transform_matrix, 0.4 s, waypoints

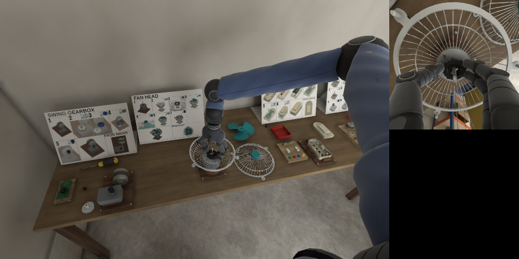R 694 -249 134, -2 -3 -100, -69 -72 3, 42, tips 0 -34 176, 15 28 177, -15 34 178. Base. Camera 137 -27 888, 69 -16 -71, -23 -97 0
matrix: 0.725 -0.688 -0.019 0.694 -0.689 -0.725 -0.027 -0.249 0.005 0.032 -0.999 0.134; gripper: 0.042; thumb: 0.000 -0.034 0.176; index: 0.015 0.028 0.177; middle: -0.015 0.034 0.178
base: 0.000 0.000 0.000

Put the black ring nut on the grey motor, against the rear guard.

matrix: -0.013 -1.000 -0.028 0.692 -1.000 0.013 -0.009 -0.249 0.009 0.028 -1.000 0.132; gripper: 0.028; thumb: 0.000 -0.010 0.168; index: 0.015 0.011 0.172; middle: -0.015 0.011 0.171
base: 0.000 0.000 -0.001
